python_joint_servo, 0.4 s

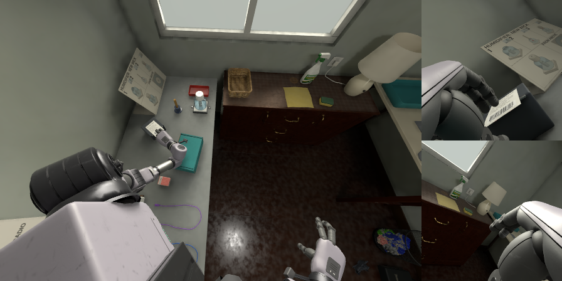R joints -23 16 141 15 -53 2, 410 -266 348, 43 10 -90, 88 19 44, 96, tips 15 -12 123, 26 105 124, 5 107 126, -11 40 66, -27 37 60. L joints -13 15 58 -63 -82 133, 211 581 87, -11 66 -74, 12 -73 -67, 40, tips 15 -19 124, 23 -75 125, 5 -74 125, -11 -40 66, -27 -37 60. Torso joints 679. Base. Camera 198 46 949, 26 31 -91, 77 -64 0
right.servo_j([-0.396, 0.283, 2.457, 0.257, -0.929, 0.040])
right.gripper.move(0.096)
right.move_thumb(0.015, -0.012, 0.123)
right.move_index(0.026, 0.105, 0.124)
right.move_middle(0.005, 0.107, 0.126)
right.move_ring(-0.011, 0.040, 0.066)
right.move_little(-0.027, 0.037, 0.060)
left.servo_j([-0.235, 0.257, 1.020, -1.097, -1.428, 2.324])
left.gripper.move(0.040)
left.move_thumb(0.015, -0.019, 0.124)
left.move_index(0.023, -0.075, 0.125)
left.move_middle(0.005, -0.074, 0.125)
left.move_ring(-0.011, -0.040, 0.066)
left.move_little(-0.027, -0.037, 0.060)
torso.move(0.679)
base.move(0.000, 0.000, 0.000)

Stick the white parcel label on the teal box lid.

right.move_thumb(0.015, -0.013, 0.123)
right.move_index(0.026, 0.105, 0.125)
right.move_ring(-0.012, 0.040, 0.066)
right.move_little(-0.027, 0.037, 0.059)
left.servo_j([-0.214, 0.313, 0.927, -1.060, -1.360, 2.372])
left.move_thumb(0.014, -0.019, 0.124)
left.move_middle(0.005, -0.073, 0.125)
left.move_ring(-0.012, -0.040, 0.066)
left.move_little(-0.027, -0.037, 0.059)
